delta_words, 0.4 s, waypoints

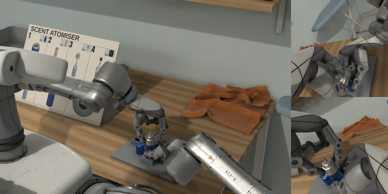R 10 770 1091, -66 51 55, 64 0 77, 11, tips 15 31 134, 16 68 135, 7 48 67, -11 46 60. L 5 727 1093, -1 100 0, -97 -1 -23, 24, tips 15 -30 134, 26 -70 136, 7 -69 135, -11 -44 71. Camera 816, -1 47 88, 100 1 0

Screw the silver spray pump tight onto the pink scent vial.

R right 0 tipaway 0 close 11t502536484i507467484m500500501r500499501 L away 2 tipnear 1 cw 48 close 17t501487497i499504499m500506498r500500495
